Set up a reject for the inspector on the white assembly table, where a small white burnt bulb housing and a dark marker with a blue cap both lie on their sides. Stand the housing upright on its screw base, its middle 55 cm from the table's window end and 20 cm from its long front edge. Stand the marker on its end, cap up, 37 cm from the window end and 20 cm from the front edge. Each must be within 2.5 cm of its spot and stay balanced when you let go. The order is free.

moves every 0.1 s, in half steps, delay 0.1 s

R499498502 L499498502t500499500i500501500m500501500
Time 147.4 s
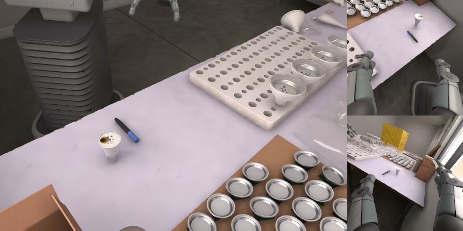C544 R362602447588507452458461418126t500425646i512574647m488574647e282663536 L498611488495573432400493499126t500575645i512426647m488426647e506633595

L497510486496502501500t500494500i500506500m500506500
L495528460490506499500t500488500i500512500m500512500
L493544436484510498500t500488500i500512500m500512500
L490554420480512497500t500490500i500511500m500511500
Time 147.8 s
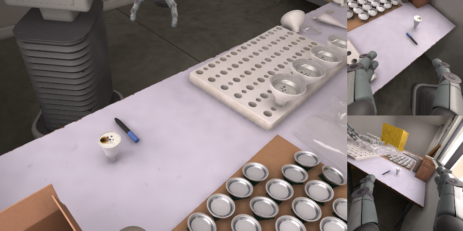C544 R362602447588507452458461418126t500425646i512574647m488574647e282663536 L497615482494570429400494503114t500566646i512435647m488435647e505635594

L485558412479512499500t500493500i500511500m500511500
L480556408482510498500t500495500i500504500m500504500
L475552404484510498500t500495500i500504500m500504500
L471550403486508497500t500498500i500500499m500500499
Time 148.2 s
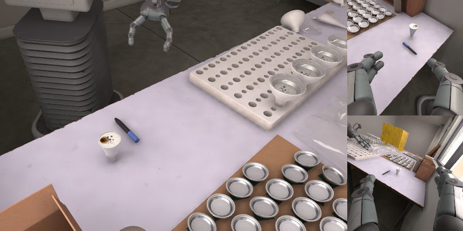C544 R362602447588507452458461418126t500425646i512574647m488574647e282663536 L494627463488560421401496512095t500557646i512445647m488445647e504640590

L469546404488506498500t500494501i500510500m500510500
L464542404490504499500t500501500i500502500m500502500
L462538406494504498500t500498499i500501500m500501500
L460536405496504499500t500486499i500510500m500510500
